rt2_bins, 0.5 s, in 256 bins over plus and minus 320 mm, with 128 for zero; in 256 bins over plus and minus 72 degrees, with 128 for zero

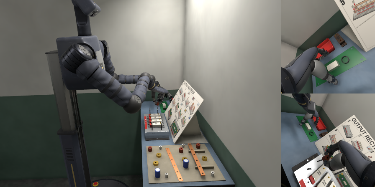R 445 183 991, 0 0 -100, 85 52 0, 13, tips 15 33 124, 24 62 125, 7 60 125, -10 43 56, -22 42 51. L 516 433 898, 0 0 -100, -100 -3 0, 94, tips 15 8 124, 24 -101 125, 6 -101 125, -10 -40 66, -22 -39 60. Base. Camera 369 -1039 1475, -3 95 -32, 100 2 -4

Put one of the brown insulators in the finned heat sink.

0 128 128 120 128 126 129 254 128 128 128 128 128 128 128 128 128 128 128 128 128 128 128 128 128 128 128 128 128 5 128 128 128 128 128 128 128 128 128 128 128 128 128 128 128 128 128 128
